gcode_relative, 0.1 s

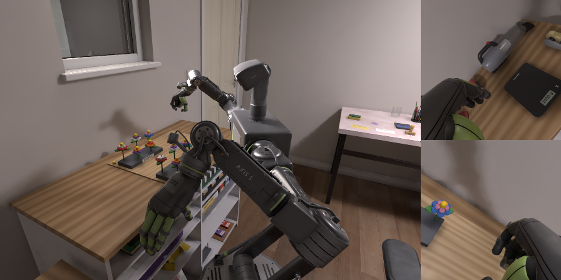R 336 -455 236, 0 0 -100, 77 -64 0, 19, tips 17 23 106, 17 71 108, 6 43 74, -10 40 66, -21 39 60. L 335 455 236, 0 0 -100, -77 -64 0, 96, tips 15 12 123, 21 -106 124, 4 -106 125, -13 -107 122, -28 -104 102. Base. Camera 283 886 637, -8 -91 -40, -100 9 1

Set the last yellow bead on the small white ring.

T1 G91 G1 X0.0 Y0.0 Z0.0 A0.0 B0.0 C0.0 S18.8
M100 (base) 0.0 0.0 -1.4
